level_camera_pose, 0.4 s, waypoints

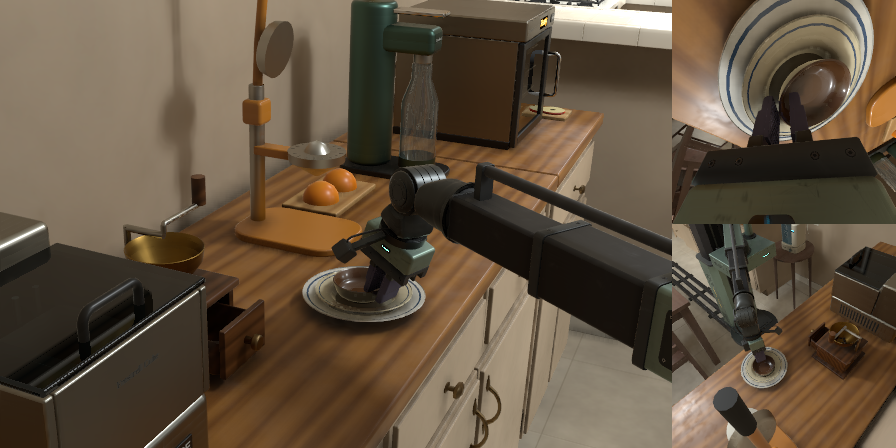R 81 585 1195, -23 94 24, -67 -33 67, 16. Camera 627, 1 38 93, 100 -2 0
R520646549477594524433467567016

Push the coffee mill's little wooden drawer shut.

R521643547466587536438450561016
